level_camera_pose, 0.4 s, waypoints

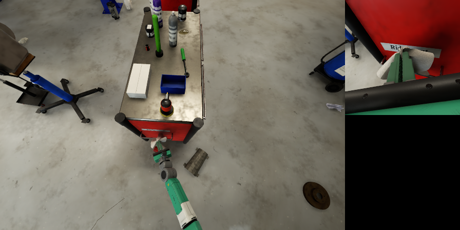R -98 833 109, -34 40 85, 93 1 37, 4. Base. Camera 1651, 0 93 36, 100 0 0
R475708277466540585593501537004 B500500500

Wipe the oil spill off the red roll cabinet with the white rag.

R487684277464539585592501539000
